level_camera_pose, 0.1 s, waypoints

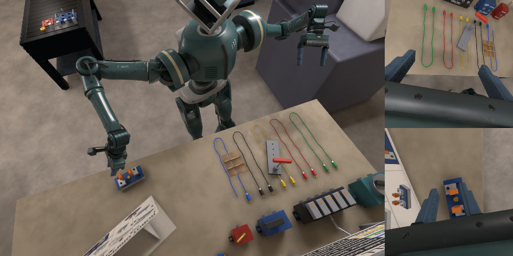R -406 832 286, -44 86 -25, -49 1 87, 36. L 487 704 718, -5 68 -73, -96 -23 -14, 110. Base. Camera 1025, -6 87 50, 100 7 0
R398708322456586475451501587036 L622676429495568427404477486110 B500500500

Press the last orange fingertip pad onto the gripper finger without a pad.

R398697322456586475451500587036
